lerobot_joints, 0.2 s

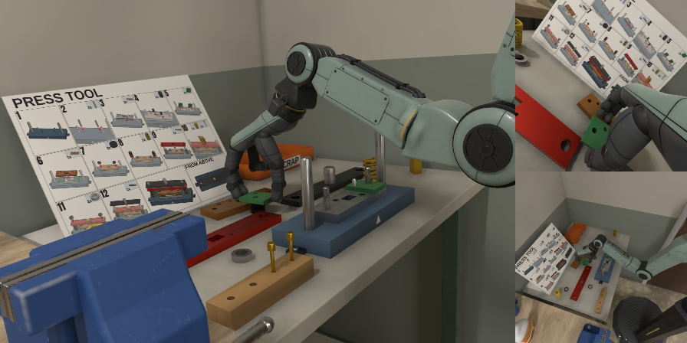R joints -38 13 101 9 -78 -14, 499 387 45, 0 0 -100, 60 80 0, 67, tips 19 13 149, 31 99 150, 8 100 150, -13 48 80. Torso joints 688. Base. Camera -389 382 306, 97 0 -24, -2 -100 -8
{"j1.pos": -37.7, "j2.pos": 12.8, "j3.pos": 100.7, "j4.pos": 9.1, "j5.pos": -77.8, "j6.pos": -14.3, "grip.pos": 58, "thumb_x.pos": 19.2, "thumb_y.pos": 13.2, "thumb_z.pos": 148.6, "index_x.pos": 30.5, "index_y.pos": 99.4, "index_z.pos": 149.9, "middle_x.pos": 8.1, "middle_y.pos": 99.5, "middle_z.pos": 149.9, "ring_x.pos": -13.4, "ring_y.pos": 48.2, "ring_z.pos": 80.0, "t1.pos": 687.8, "forward.pos": 0.0, "left.pos": 0.0, "turn_left.pos": 0.0}

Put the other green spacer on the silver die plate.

{"j1.pos": -37.6, "j2.pos": 12.5, "j3.pos": 100.1, "j4.pos": 9.2, "j5.pos": -76.7, "j6.pos": -14.4, "grip.pos": 59, "thumb_x.pos": 18.9, "thumb_y.pos": 12.8, "thumb_z.pos": 148.6, "index_x.pos": 30.6, "index_y.pos": 99.4, "index_z.pos": 149.9, "middle_x.pos": 8.1, "middle_y.pos": 99.6, "middle_z.pos": 149.8, "ring_x.pos": -13.4, "ring_y.pos": 48.0, "ring_z.pos": 80.4, "t1.pos": 687.8, "forward.pos": -0.1, "left.pos": 0.0, "turn_left.pos": 0.0}
